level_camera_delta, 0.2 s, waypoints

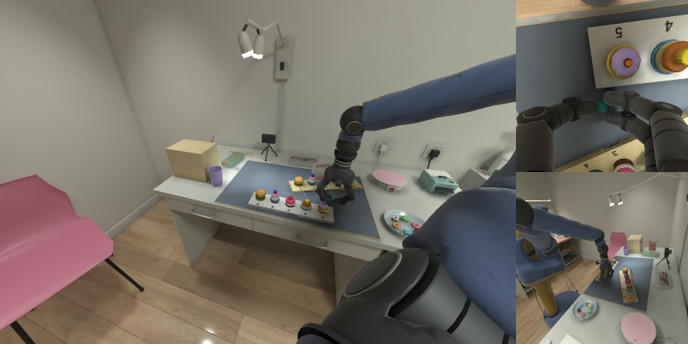R 319 499 576, 0 100 0, -88 0 47, 7, tips 0 -17 159, 15 12 160, -15 12 160. Base. Head -37 31. Camera 533, 0 52 86, 100 0 0

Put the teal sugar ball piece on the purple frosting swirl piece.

R499488499500481500498t500500499i500499500m500499499 B500500500 E501501
